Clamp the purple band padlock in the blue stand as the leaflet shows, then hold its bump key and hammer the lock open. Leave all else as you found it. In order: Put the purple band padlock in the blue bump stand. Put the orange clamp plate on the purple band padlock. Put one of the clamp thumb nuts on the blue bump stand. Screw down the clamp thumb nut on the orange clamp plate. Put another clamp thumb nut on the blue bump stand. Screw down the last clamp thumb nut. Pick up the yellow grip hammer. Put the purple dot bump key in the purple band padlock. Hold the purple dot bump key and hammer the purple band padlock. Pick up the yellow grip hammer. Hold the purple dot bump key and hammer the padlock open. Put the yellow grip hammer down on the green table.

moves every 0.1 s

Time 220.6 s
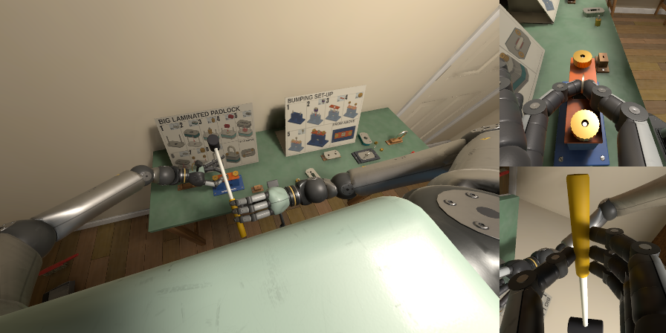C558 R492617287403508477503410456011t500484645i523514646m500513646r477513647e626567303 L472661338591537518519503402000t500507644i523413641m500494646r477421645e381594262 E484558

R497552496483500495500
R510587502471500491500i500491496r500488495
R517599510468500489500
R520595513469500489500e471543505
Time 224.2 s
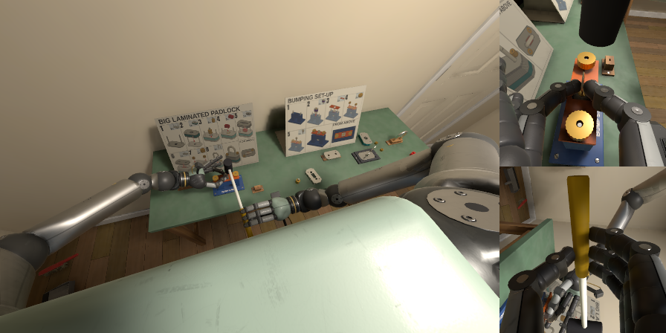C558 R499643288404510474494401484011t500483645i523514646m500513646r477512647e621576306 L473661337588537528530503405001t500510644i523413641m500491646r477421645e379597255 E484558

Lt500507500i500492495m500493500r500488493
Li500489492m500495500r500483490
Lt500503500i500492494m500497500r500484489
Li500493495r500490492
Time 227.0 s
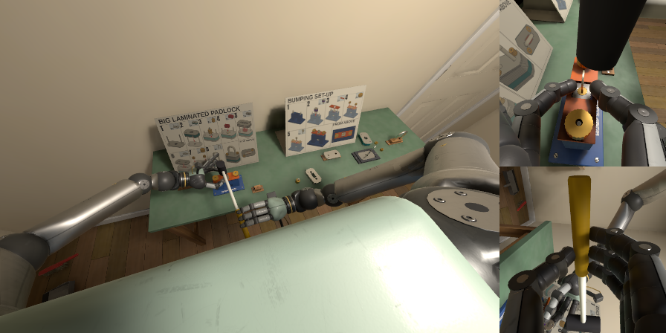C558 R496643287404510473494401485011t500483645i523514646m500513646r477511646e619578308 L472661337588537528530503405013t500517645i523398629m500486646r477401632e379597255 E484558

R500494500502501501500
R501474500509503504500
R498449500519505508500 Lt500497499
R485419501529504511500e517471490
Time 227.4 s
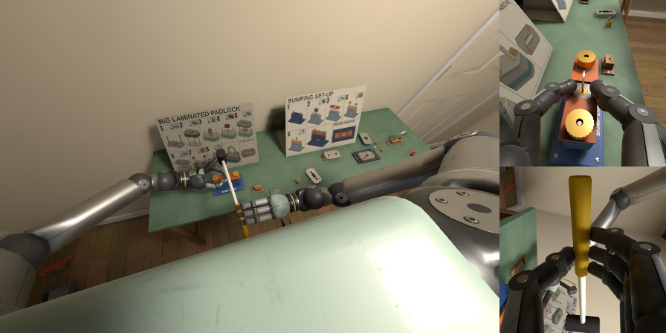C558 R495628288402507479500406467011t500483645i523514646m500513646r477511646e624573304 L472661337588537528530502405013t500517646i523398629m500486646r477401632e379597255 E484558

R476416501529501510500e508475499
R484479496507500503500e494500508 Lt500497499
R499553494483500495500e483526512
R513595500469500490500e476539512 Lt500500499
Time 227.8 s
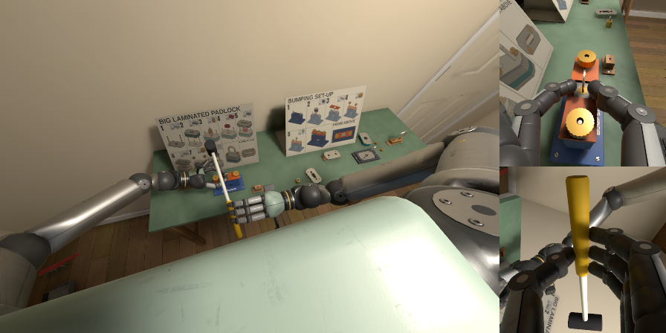C558 R491628287402507480500406467011t500484645i523514646m500513646r477512646e623572306 L473661338588537528530502405011t500515645i523398629m500486646r477401632e379597255 E484558

R520608507464500488500e472544509 Lt500501500
R522576506475500492500e483529502
R522487501504500501500e517482490
R520417497527500508500i500493497m500483492r500488497e544443476
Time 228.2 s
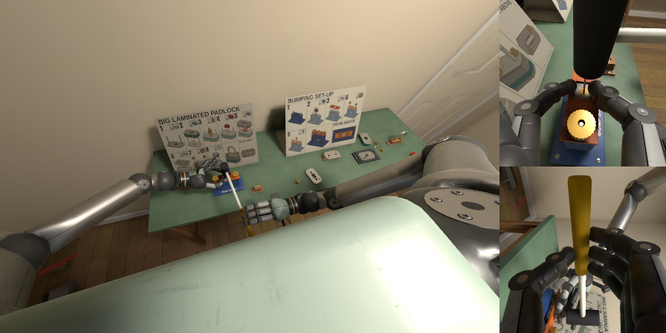C558 R500642289403508478495402483011t500484645i523515646m500513646r477510646e619579306 L472661337588537528530502405011t500515644i523398629m500486646r477401632e379597254 E484558

R505447494518500505500i500489496r500493499e523468487 Lt500501501
R487516492495500498500i500488495r500495499e485517511
R483538495488500497500e475531518
R491517500494500499500
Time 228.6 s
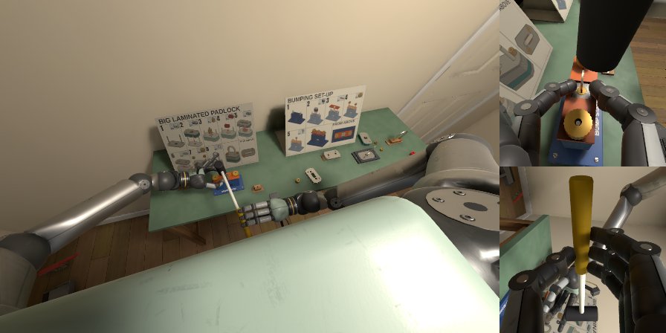C558 R497643288403508478495401484011t500484645i523514646m500513646r477511647e620578307 L473661337588537528530502405013t500517646i523398629m500486646r477401632e379597255 E484558

hold
Lt500498499
R501498497
Lt500497498
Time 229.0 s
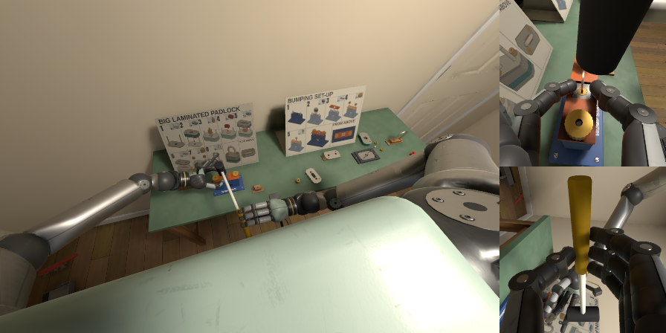C558 R497643288403508478495401485011t500484645i523514646m500513646r477511647e619578307 L472661337588537528530503405013t500517645i523398629m500486646r477401632e379597255 E484558

R499499500501500500500
hold
R500499499
Lt500497499
hold
Lt500496499
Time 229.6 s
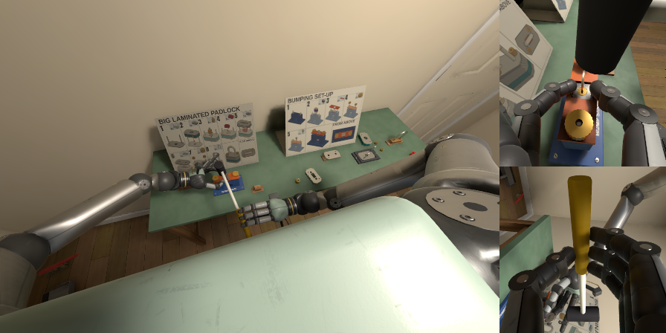C558 R497643288403509478495401484011t500484645i523514646m500513646r477511647e620578307 L472661337588537528530502405013t500517645i523398629m500486646r477401632e379597255 E484558

R498490498504502502500
R493470495511506507500
R493445496519508511500
R500418504527505512500
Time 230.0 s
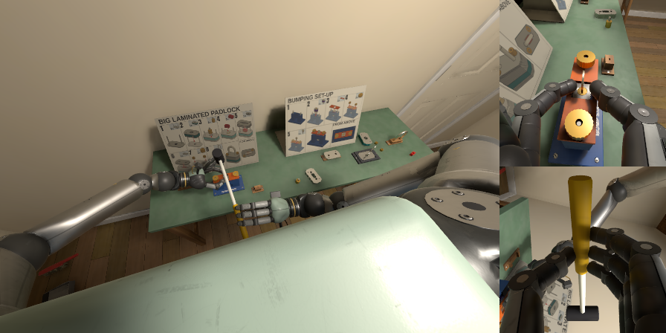C558 R495626287401501487503406465011t500484645i523514646m500513646r477511647e623576303 L473661337588537528530502405013t500517645i523398629m500486646r477401632e379597255 E484558

R506431507523501509500 Lt500496499
R507501499501500501500e502496500
R503566496479500494500 Lt500496499
R496603500466500489500 Lt500499500
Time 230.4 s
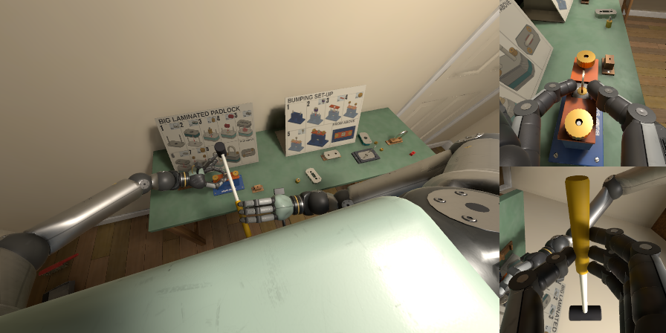C558 R496633289401503487501404473011t500484645i523514646m500513646r477511647e626572302 L472661338588537529530503405010t500514644i523398629m500486646r477401632e379597255 E484558

R490616502461500487500 Lt500501500
R487547497484500494500e474530510 Lt500502501
R487455490515500504500i500491497r500492497e506483504 Lt500502501
R492418489527501508500i500494498r500489496e523463499 Lt500502501
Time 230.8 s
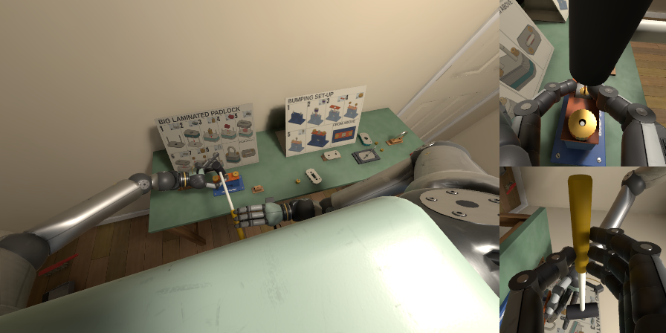C558 R492640287401504487499402480010t500484645i523514646m500513646r477510646e617585306 L472661337588537529530502405011t500515645i523398629m500486646r477401632e379597254 E484558

R504468493511500503500i500488496r500497499 Lt500502501
R511520499494500498500 Lt500503501
R509526503492500498500 Lt500502500
hold
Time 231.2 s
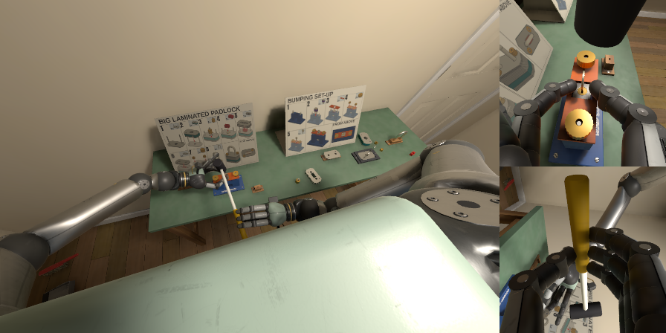C558 R494642287401505487498402483010t500484645i523514646m500513646r477511646e619582305 L472661337588537528530502405013t500517645i523398629m500486646r477401632e379597255 E484558

hold
hold
hold
Lt500499500
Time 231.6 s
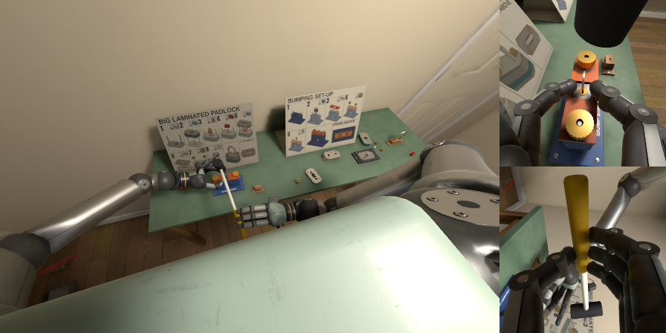C558 R494642287401505487498402483010t500484645i523514646m500513646r477511646e619582305 L472661337588537528530502405013t500517645i523398629m500486646r477401632e379597255 E484558

R502500500500500500500
R508501502499500500500
R516501505498501500500
R521502507497502500500e514492487
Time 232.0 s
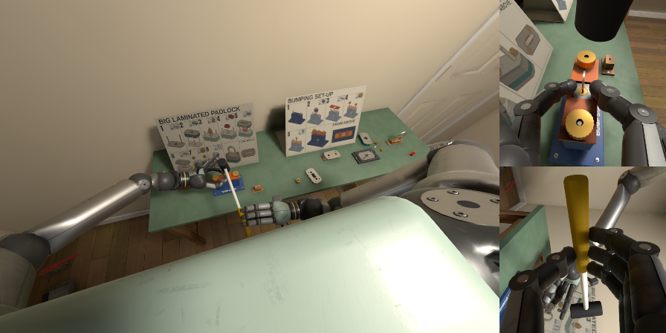C558 R499642288401505488497401486010t500484645i523514646m500513646r477511646e621580304 L473661337588537528530502405013t500517645i523398629m500486646r477401632e379597255 E484558

R523502507496502501500 Lt500499500
R524502507495501501500
R523503508496501501500
R522506507496502500500
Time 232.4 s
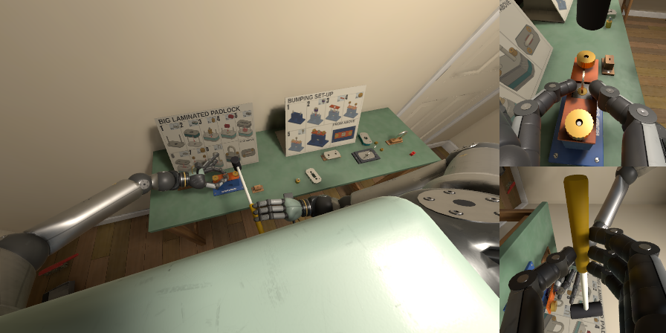C558 R509644292401503490498400493010t500484645i523514646m500513646r477511646e626576299 L472661337588537528530502405013t500516645i523398629m500486646r477401632e379597255 E484558

R519508506496502500500 Lt500499500
R512514504
R504519500
R499519499
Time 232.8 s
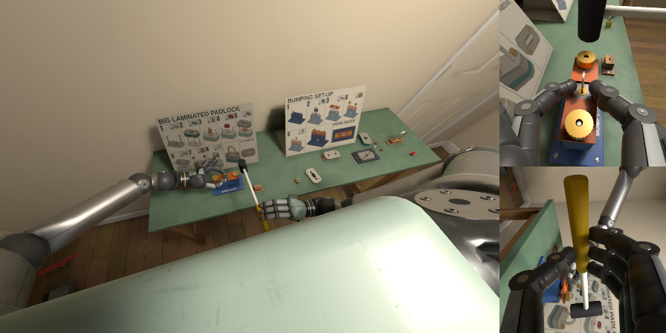C558 R513651294400503491498400496010t500484645i523514646m500513646r477511646e626578298 L472661337588537528530502405012t500516645i523398629m500486646r477401632e379597255 E484558

R498517499
R499514499
R499510498
R497505498
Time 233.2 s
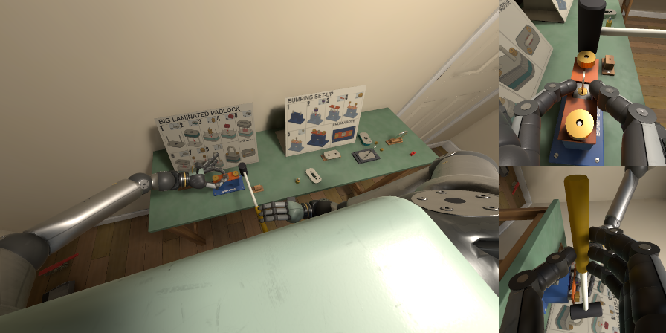C558 R513656294400503491498400496010t500484645i523514646m500513646r477511646e623583298 L472661337588537528530502405012t500516645i523398629m500486646r477401632e379597255 E484558

R494501497
R492500497
R491499497
R491499497
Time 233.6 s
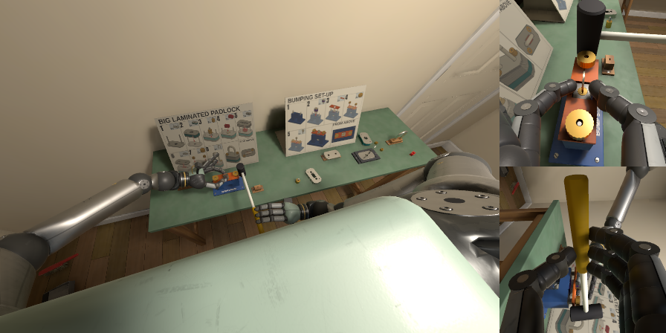C558 R510657293400503491497400496010t500484645i523514646m500513646r477510646e622585299 L472661337588537528530502405012t500516645i523398629m500486646r477401632e379597255 E484558

R491499497 Lt500499499
R491499497
R492499497i500488495r500497500
hold
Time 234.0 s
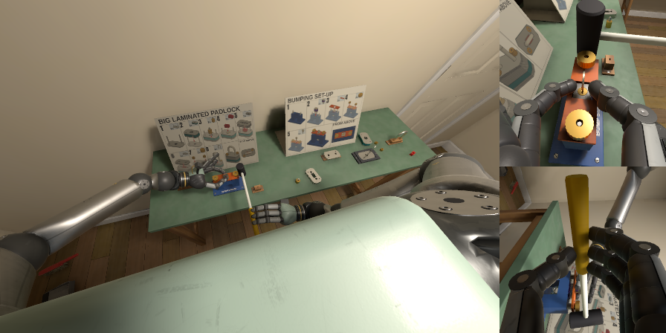C558 R506657292400503491498400496010t500484645i523514646m500513646r477511646e621586300 L472661337588537528530502405012t500515644i523398629m500486646r477401632e379597255 E484558

R498500499
hold
hold
R509499501500499500500 Lt500500501
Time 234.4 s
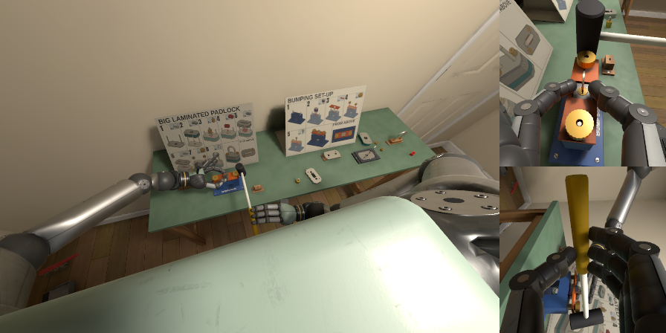C558 R507657292400503491498400496010t500484645i523514646m500512646r477511647e620587300 L472661337588537528530502405012t500515644i523398629m500486646r477401632e379597255 E484558

R520499504e506490499
R529499507500499501500e508487498
R534499511500498502500
R539501516500497504500 Lt500501500
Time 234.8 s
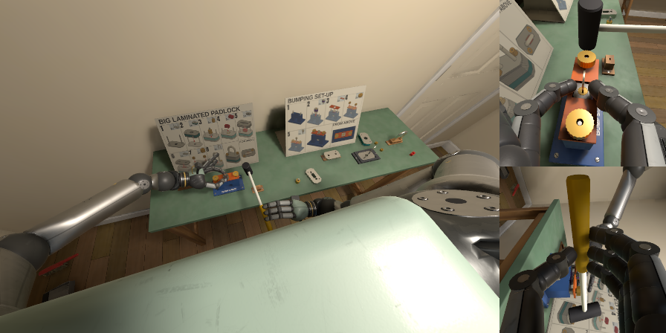C558 R520657296401501489499400497010t500485645i523514646m500512646r477511647e624582298 L472661337588537528530502405012t500515645i523398629m500486646r477401632e379597255 E484558

R542503521500497505500
R543504523499496506500
R542503524498496507500 Lt500501500
R539503525498496507500i500487494
